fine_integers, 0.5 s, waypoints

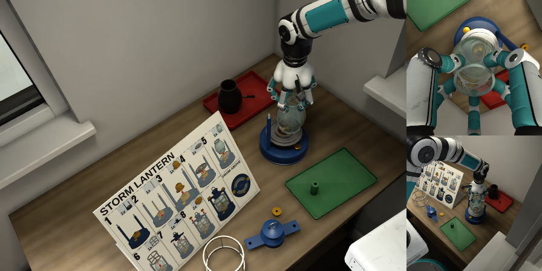R 593 13 230, -1 0 -100, 99 13 -1, 51, tips 0 -33 146, 32 -10 146, 20 27 146, -20 27 146, -32 -10 146. Base. Camera 8 520 1065, 58 -22 -78, -49 -86 -12
59279,1314,22973,-20635,-23635,94,5137,0,-3350,14627,3242,-1048,14624,1968,2706,14639,-2024,2744,14635,-3157,-1044,14618,0,0,0

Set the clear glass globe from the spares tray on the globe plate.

60708,1945,21029,-20653,-23662,-25,3634,0,-2213,14162,1542,-648,13924,1068,1306,13939,-962,1323,13907,-1632,-462,13976,14,2,1
